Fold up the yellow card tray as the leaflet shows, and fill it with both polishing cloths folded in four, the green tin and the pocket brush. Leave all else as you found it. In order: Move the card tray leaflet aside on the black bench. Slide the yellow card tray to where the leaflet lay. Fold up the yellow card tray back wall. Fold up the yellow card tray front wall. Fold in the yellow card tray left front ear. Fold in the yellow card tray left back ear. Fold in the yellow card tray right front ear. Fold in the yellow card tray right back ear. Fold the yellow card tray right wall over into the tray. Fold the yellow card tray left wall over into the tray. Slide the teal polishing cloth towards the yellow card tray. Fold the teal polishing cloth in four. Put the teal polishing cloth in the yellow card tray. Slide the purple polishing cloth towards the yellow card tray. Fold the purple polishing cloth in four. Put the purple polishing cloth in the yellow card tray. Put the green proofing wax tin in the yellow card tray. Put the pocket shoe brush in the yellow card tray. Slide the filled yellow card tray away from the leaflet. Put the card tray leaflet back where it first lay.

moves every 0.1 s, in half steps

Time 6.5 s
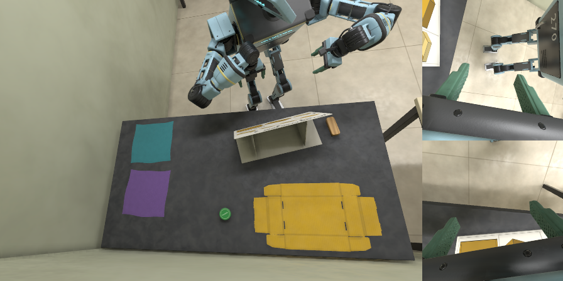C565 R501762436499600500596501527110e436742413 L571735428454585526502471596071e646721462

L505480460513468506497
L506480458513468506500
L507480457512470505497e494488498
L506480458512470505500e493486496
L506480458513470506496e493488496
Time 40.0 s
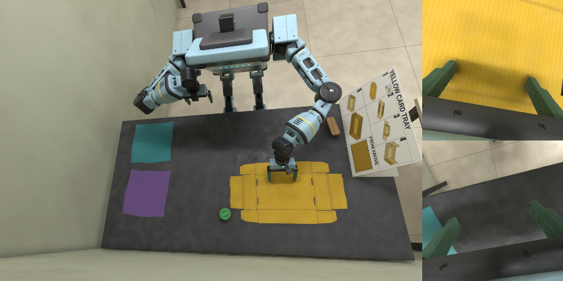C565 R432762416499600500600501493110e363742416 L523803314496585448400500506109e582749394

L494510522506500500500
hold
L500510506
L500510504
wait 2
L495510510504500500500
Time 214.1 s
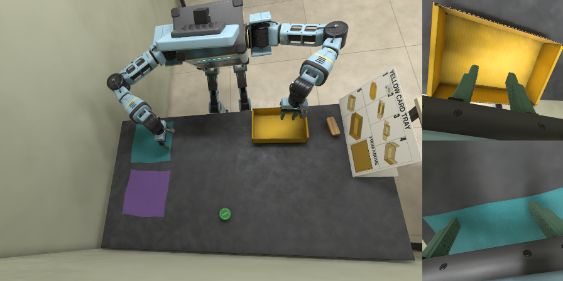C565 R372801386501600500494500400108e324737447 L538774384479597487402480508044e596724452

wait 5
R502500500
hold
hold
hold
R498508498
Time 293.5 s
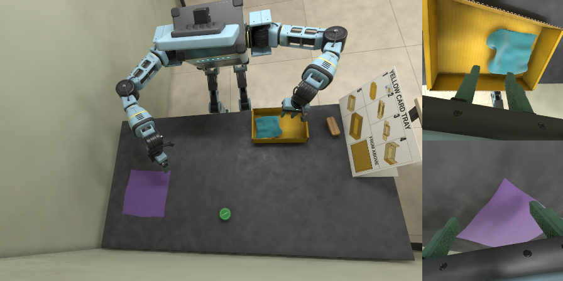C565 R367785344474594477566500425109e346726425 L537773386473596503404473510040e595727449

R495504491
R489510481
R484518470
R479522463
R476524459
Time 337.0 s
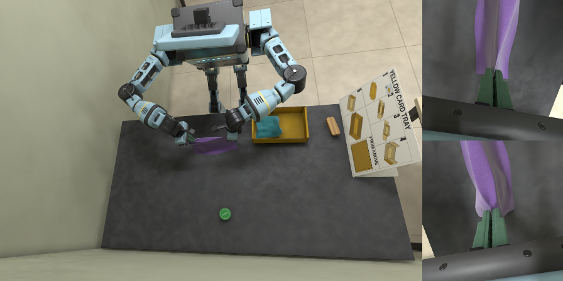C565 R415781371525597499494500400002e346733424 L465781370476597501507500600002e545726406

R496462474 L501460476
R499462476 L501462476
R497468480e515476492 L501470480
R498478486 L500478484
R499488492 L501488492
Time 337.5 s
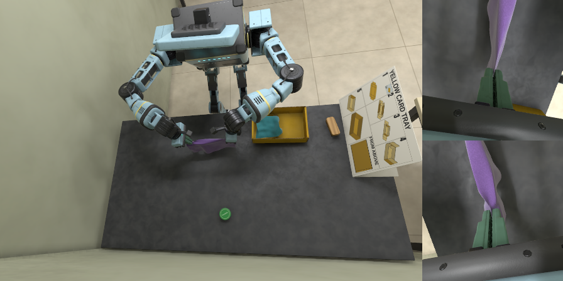C565 R415771364525597499494500400002e350728422 L464771364476597502506500600002e541723406

hold
hold
hold
hold
hold
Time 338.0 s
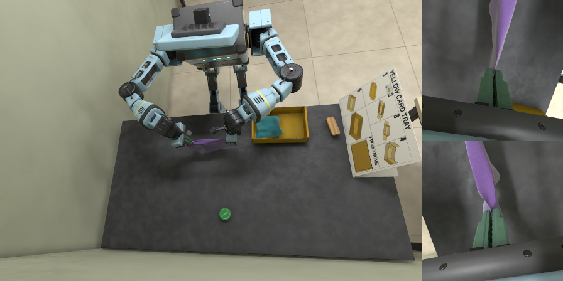C565 R415770364525597499494500400002e350728422 L464770364476597502506500600002e541722406

hold
hold
hold
hold
hold
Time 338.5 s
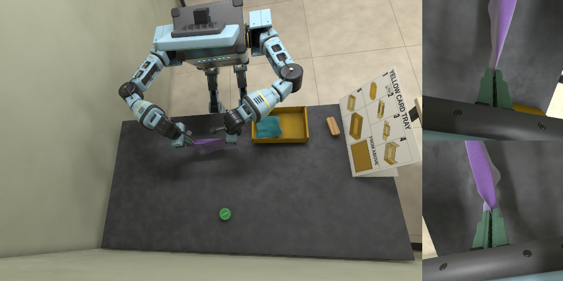C565 R415770364525597499494500400002e350728422 L464770364476597502506500600002e541722406

hold
hold
hold
hold
hold
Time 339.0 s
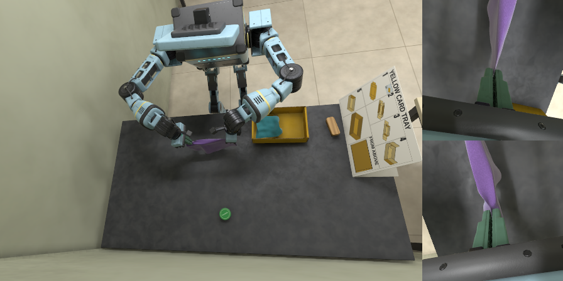C565 R415770364525597499494500400002e350728422 L464770364476597502506500600002e541722406

hold
R498500500
hold
hold
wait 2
R497502496 L502500498
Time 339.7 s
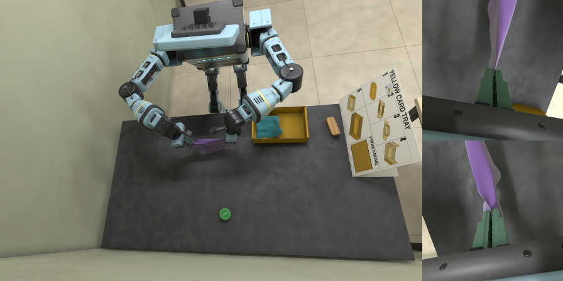C565 R415770364525597499494500400002e350728422 L464770364476597502506500600002e541722406

R497502480 L499502482e490494499
R497506464498500502500 L499506466
R497518464496500503500 L499518464496500501500
R497528476492500501500 L501528476490500499500
R498536502484502500500 L502536500484500500500
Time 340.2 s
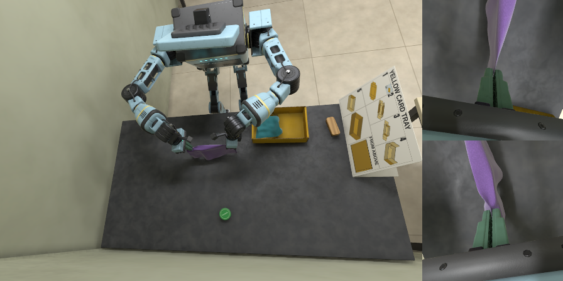C565 R414774357524597497494498400002e353730420 L464774357476597499506503600002e538724405

R502538526478502501500 L503538522478500501500
R502540540474500502500 L505542538474500500500
R503544548472500502500 L507544546472498500500
R502548554472500502500 L505546552472500500500
R502546556474500502500 L504548554472500502500
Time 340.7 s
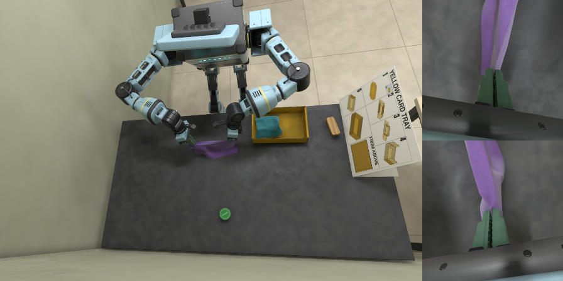C565 R415786369522593471494472404002e340735429 L465786368475593474506528596002e550726408

R502546558474500502500 L504546556472500502500
R505544560472500502500 L506546558474500500500
R504542558472500502500e470522531 L506542556474500500500
R504538554474500502500 L504540554472500500500
R503532550474500502500 L505536548474500502500
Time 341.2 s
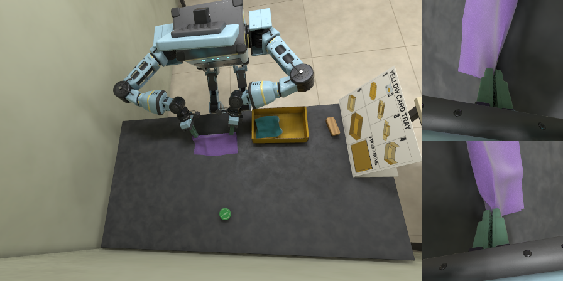C565 R416797383521583449495449414002e332741437 L466797383473583451506552585002e555731410

R502528544476500501500 L504530542476500501500
R501522536478500501500 L503520534478500501500
R500514528482500501500 L502514528482500501500
R500508516490500499500 L502508516490500499500
hold
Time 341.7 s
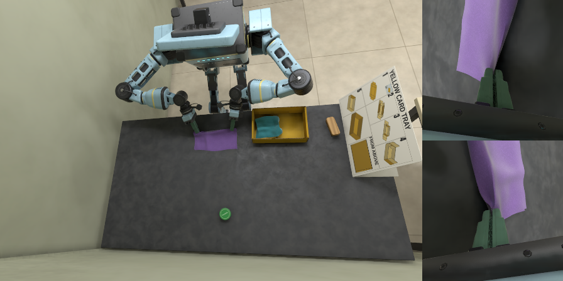C565 R416801390521574436495436423002e330749441 L466801390472574439505564577002e555739409

R500500500
hold
hold
R500500500500500500515 L500500500500500500508
R498500500498500500508
hold
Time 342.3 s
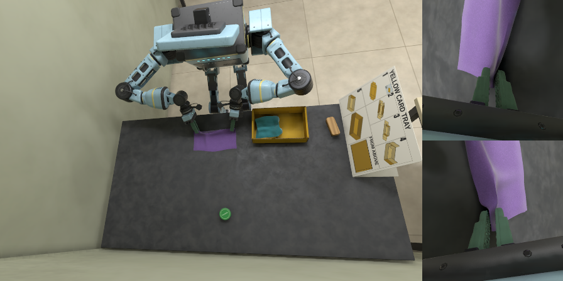C565 R416801390521574436495435424010e330749441 L466801390472574439505564577010e555739409

hold
R502500500
hold
R500500500500500500508 L500500500500500500508
R500500500
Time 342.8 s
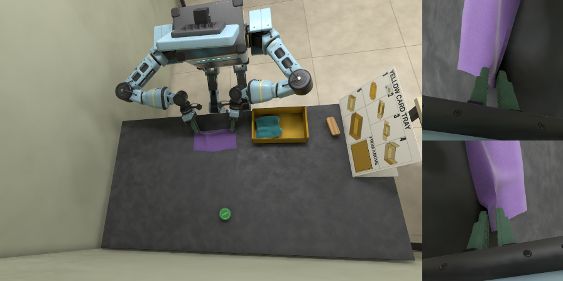C565 R416801390521574436495435424018e330749441 L466801390472574439505564577019e555739409

hold
hold
R498496502502500500500 L503496504
R495492511506500499500 L505492509504500499500
R492484517510500501504 L508484517510500499504e507476503
R487476524514500500500 L513474522516500500500e513466508
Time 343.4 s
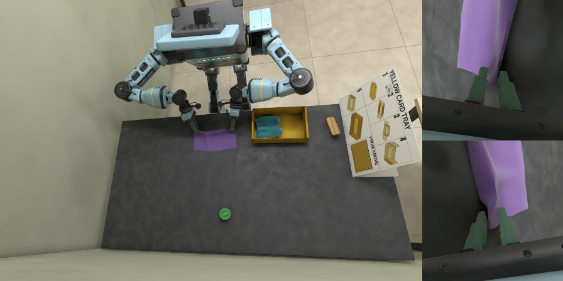C565 R415799392521577439495439421022e329747442 L467799392472577442505561579023e555737410

R483470523520500499507 L519468520520500499507
R482468513524500499500 L522468511524500499500
R480468503528500498508 L522468501528500498508
R479470495530500500500 L520468495530500500500
R479470493530500500508e500464500 L519468491530500500508
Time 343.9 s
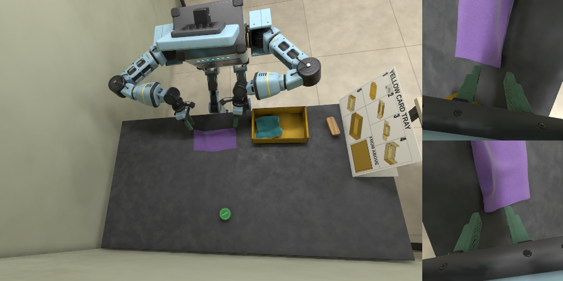C565 R411792395522587455495455411037e326739445 L472792394473587458506544589038e563727414

R479470493530500498500 L519468489530500498500
R481472493526500498504 L517470492528500498505
R485478494522500499500 L513480494522500499500
R492486497514500500500 L508486497514500500500
hold
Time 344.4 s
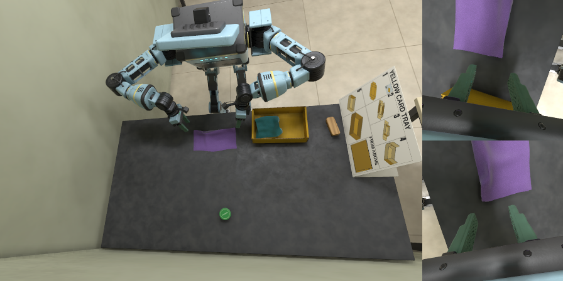C565 R406784394523595478494479402049e326733444 L477784392475595481506521598051e566723417

hold
L500500500
hold
R499500496500504498505 L498500498500496500500
R496498488500510498500 L492502497502488500500e489492493
R489498479499518496500 L485502494504478499500e476488487
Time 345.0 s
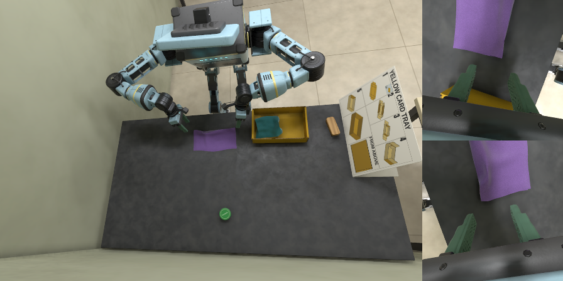C565 R406784393523595477491479403054e326733444 L476784392475595481503520598051e565722416

R486496470499526494500 L479502491506470499500
R485496466499530492500 L476502489508466499505
R485496464499530492500 L476502487508464499500
R483496464499532492505e498494502 L474504490508464499497
R483496464499532494500 L475502492508464499500
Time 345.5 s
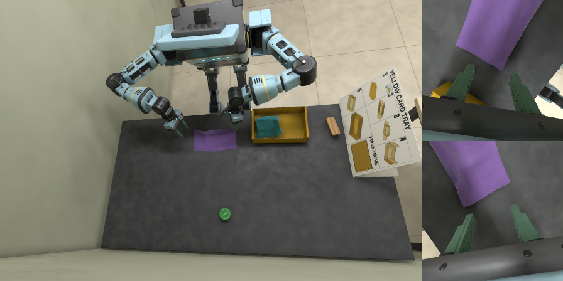C565 R402783384522593471464480409055e326734445 L470785389482597481472514595053e555721411

R485496466499530494506 L475502492508464501500
R485498466499530492500 L474504490508464501500
R483496464499532492503 L476504489508464499500
R483496464499532492500 L475502492508464499500
R485496466499530494500 L475502492508464499503
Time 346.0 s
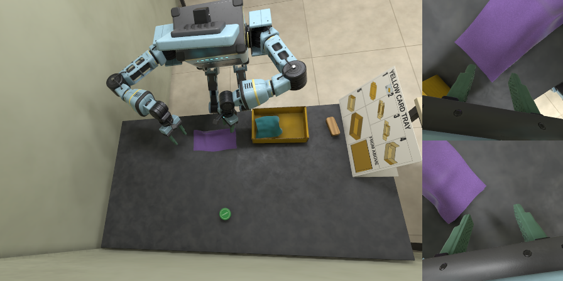C565 R397782374519591464438483424064e327734443 L463786386489598484442507581053e544721407

R483496466499530494500 L474504490508464499500e460496490
R483496464499532492505 L474504490508464499500e460492492
R483496464499532492500 L475502492508464499500
R483496466499532492503 L475502492506464499500
R483496466499530494500 L475502492506464501500
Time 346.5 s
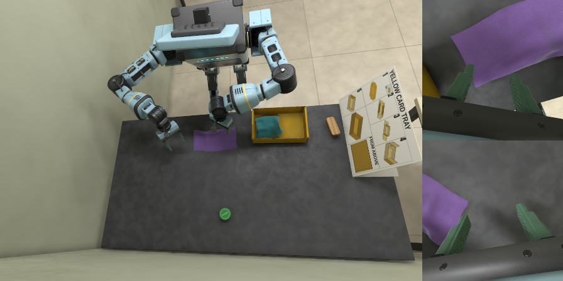C565 R393781365513590458417487446072e329734441 L456787384495599488418503557056e534720404

R483496466499530494500 L475502492508464501500
R483496466499532492500e512494486 L475502492508464499505
R483496466499532492505 L475504492508466499503
R483496466499530494500 L473504492508466499500
R483496466499530494503 L472508490508464499500
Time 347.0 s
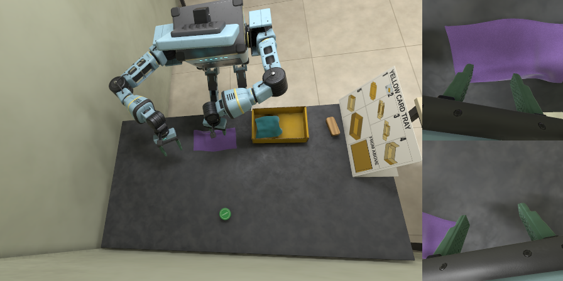C565 R388780356506589455404493472077e332734437 L449787381499600495404500527059e524721403

R483496466499532492500 L470514490508464499500
R481496466499532492500 L470528488506470499500
R481498466499530494500 L472544490504478499500
R484498470499526494504 L477548491502488500500
R489498477499522496500 L483540494500496502504
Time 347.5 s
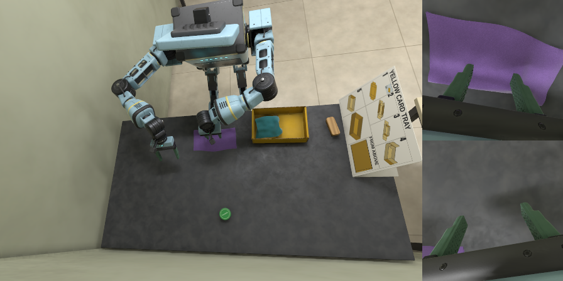C565 R383779347499589454400499500084e335734433 L442796379501600500400501503059e513728402

R494498485498514498500 L492526497
hold
L500502500500500500497
hold
hold
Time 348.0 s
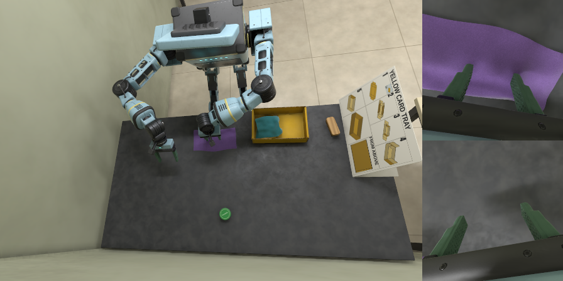C565 R382779345497588453400500506084e336734432 L441799378500600500400500503060e512730402

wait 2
L500510500
L500520500
L500524500
L500520500
L500514500
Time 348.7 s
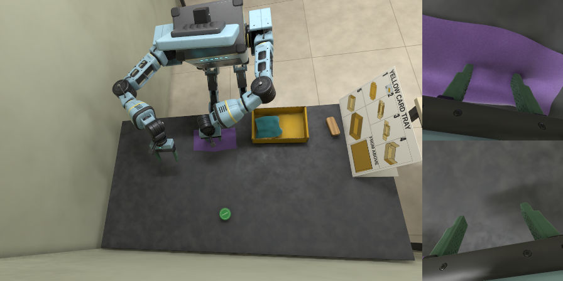C565 R382779345497588453400500506084e336734432 L441804378500600500400500503060e512732402

L500512500
L500510498
hold
L502506500
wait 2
L502506500500500500496
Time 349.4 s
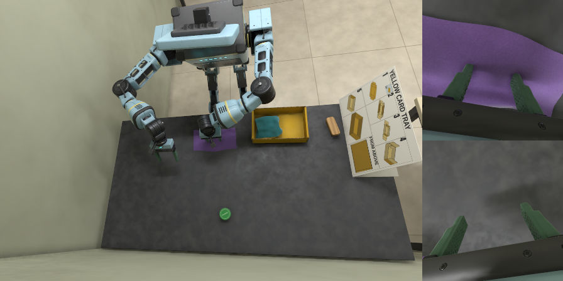C565 R382779345497588453400500506084e336734432 L440805378500600500400500503060e512733402

hold
hold
hold
L500506500500500500494
hold
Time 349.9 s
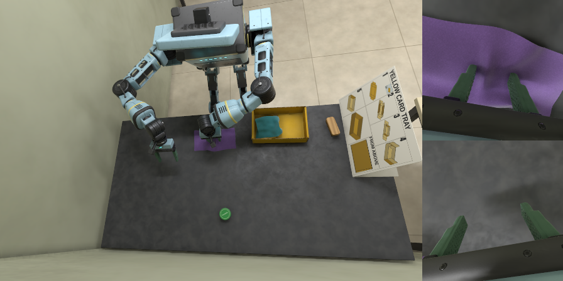C565 R382779345497588453400500506084e336734432 L441805378500600500400500503050e512733402

hold
hold
L500506500500500500492
hold
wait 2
L502506500500500500493
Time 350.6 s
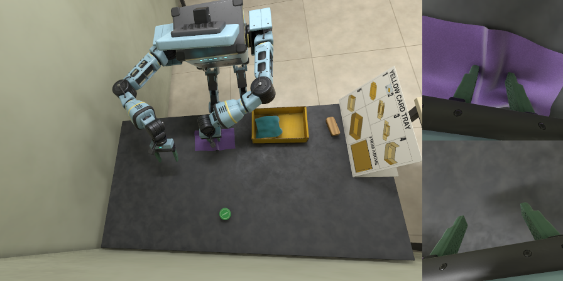C565 R382779345497588453400500506084e336734432 L440805378500600500400500503042e512733402

hold
hold
hold
L500506500500500500493
hold
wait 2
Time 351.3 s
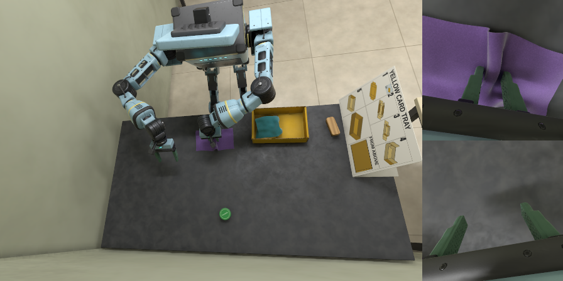C565 R382779345497588453400500506084e336734432 L441805378500600499400500503029e512733402

L500506500502500500493
hold
L502506500500500500500
hold
L500506500500500500492
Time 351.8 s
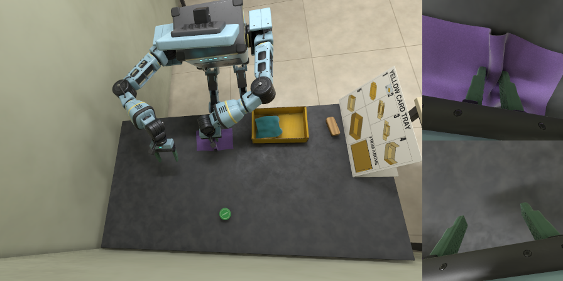C565 R382779345497588453400500506084e336734432 L441805378500600500400500503022e512733402

hold
hold
hold
L502506500500500500494
hold
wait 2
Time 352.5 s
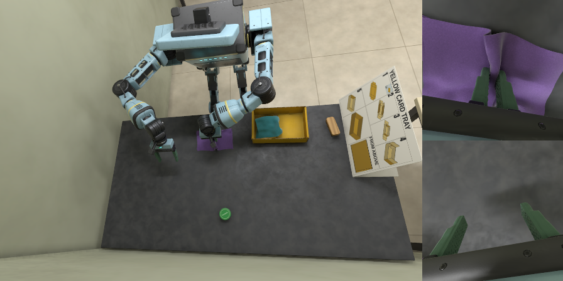C565 R382779345497588453400500506084e336734432 L440805378500600500400500503012e512733402

L500508500500500500494
hold
L502508500502500500495
L502508500502500500495
hold
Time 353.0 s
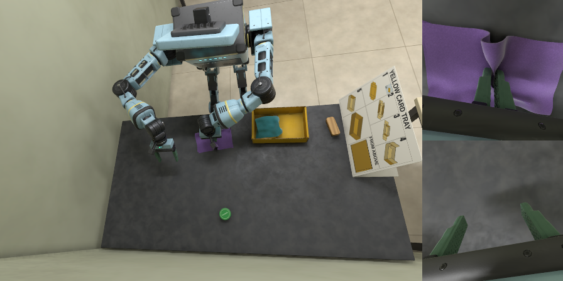C565 R382779345497588453400500506084e336734432 L440805378500600500400500503007e512733402

hold
L502502500
L502496500
L500488500
L500476500
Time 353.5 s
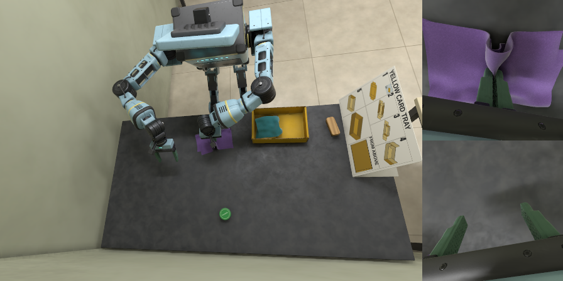C565 R382779345497588453400500506084e336734432 L441803378500600500400500503003e512732402

L500462500
L500454500
L498450500
L500446502
L500442500
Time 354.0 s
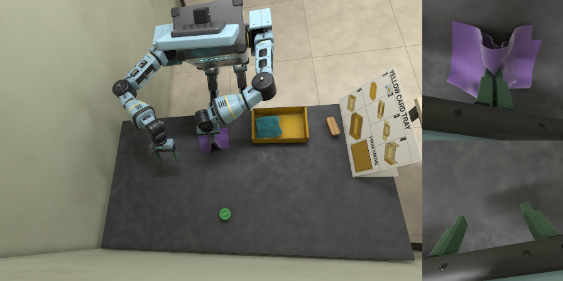C565 R382779345497588453400500506084e336734432 L441790378500600500400500503003e513726402

Re500498500 L500440500e499462506
L498440500
L500440502
L511438505
L523438505
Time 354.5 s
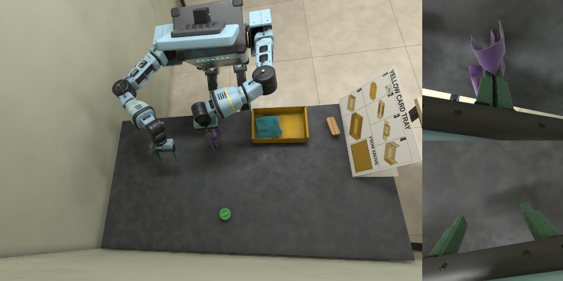C565 R382779345497588453400500506084e336734432 L441775379500600500400500503003e514717404

L533442507
L542448508
L550454509
L556460508
L560468508
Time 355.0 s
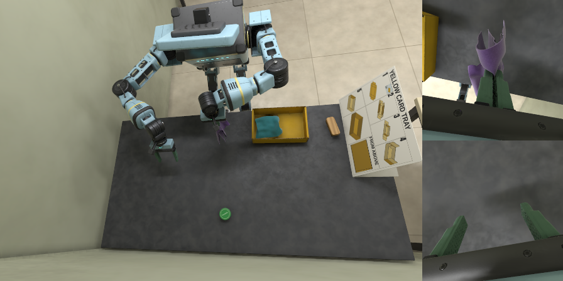C565 R382779345497588453400500506084e336734432 L455761381500600500400500503003e526710406

L562472507
L566482507
L569488504502502500500
L569494502
L569498502500502500500e559496520
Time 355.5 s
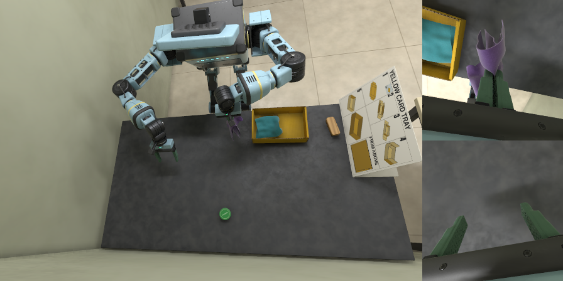C565 R382779345497588453400500506084e336734432 L473757382500600500400500504003e543709410

L569502504e562498523
L569502504500502500500
L569500504
L569500502500502498500
L571500502500502498500
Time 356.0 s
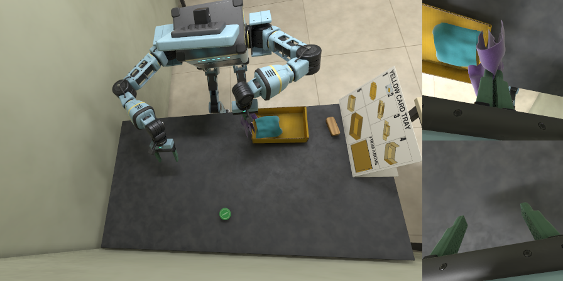C565 R382779345497588453400500506084e336734432 L492757383500600500400500506003e559710416

L569500504
L569500504500502500500
L569502504
L569502504502502500500
L569502502502502500500
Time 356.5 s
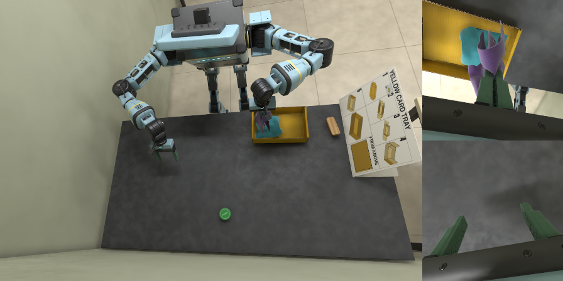C565 R382779345497588453400500506084e336734432 L510757384500600500400500507003e573714425

L569500502500502500500e544510538
L571500504500502500500e542508540
L571500504e538510539
L569502504500502498500
L569502502
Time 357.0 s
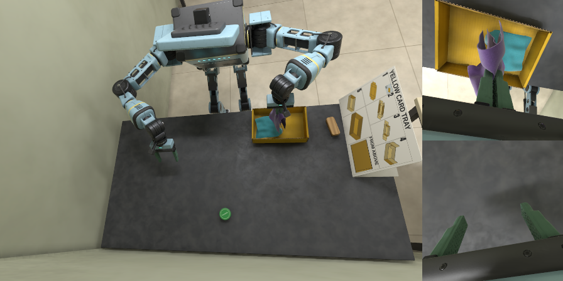C565 R382779345497588453400500506084e336734432 L529758385500600500400500509003e584717435

L567500503500502500500
L561500503500502500500
L551502505
L537502503
L524500501
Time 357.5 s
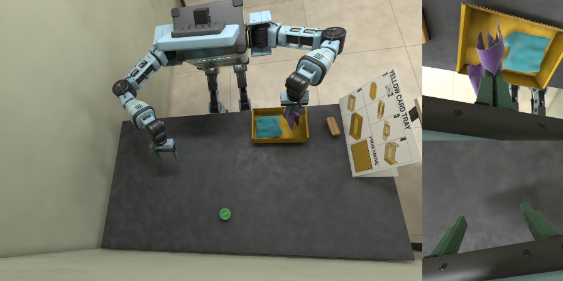C565 R382779345497588453400500506084e336734432 L543758386500600500401500510003e590721443

L512500500
L504500499
hold
L500500500500502500500
hold
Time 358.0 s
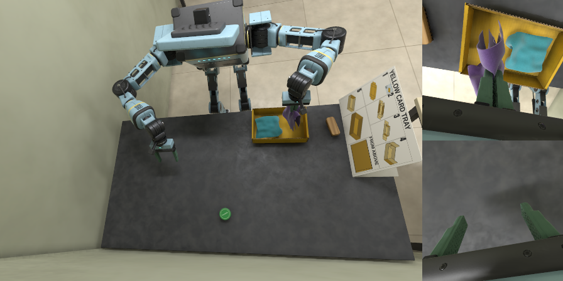C565 R382779345497588453400500506084e336734432 L544758386500600500401500511003e591721444

hold
hold
hold
hold
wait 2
L498522498
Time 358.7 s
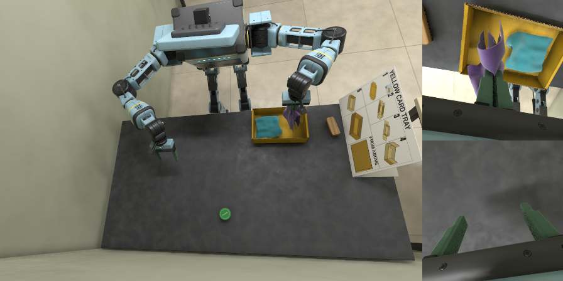C565 R382779345497588453400500506084e336734432 L544758386500600500401500511003e591721444

L498546498
R500500500 L502556498499500494500e502512500
L508552499498500488500e500506498
L518540497497500480500
L532530497498500474500
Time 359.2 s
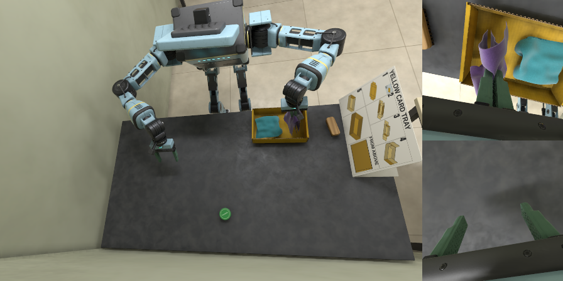C565 R382779345497588453400500506084e336734432 L546771385511599498401511511003e591724443

L542518496498500470500
L546510495497500468500
L544506496498500470500
L534508497496500472500
L518518497497500478500
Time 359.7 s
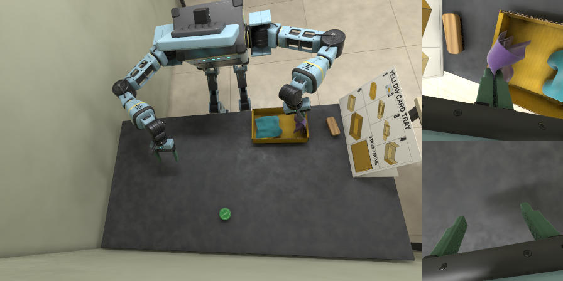C565 R382779345497588453400500506084e336734432 L557774384537593496408537510003e590724442

L500528500497500482500
L482534501498500484500
L468538503498500484500e475496465
Re500496500 L458542504500498484500e467500454
L452540505499498482500e460502449
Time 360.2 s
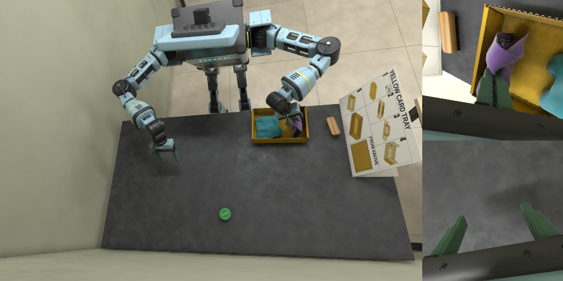C565 R382779345497588453400500506084e336734432 L551783385549587495413549509003e585725434

L452542505497500482500e452496446
L454544505497500482500e450494449
L456542504497500482500e444498447
L462544503499500482500e436494449
L468536503498500484500e441500456
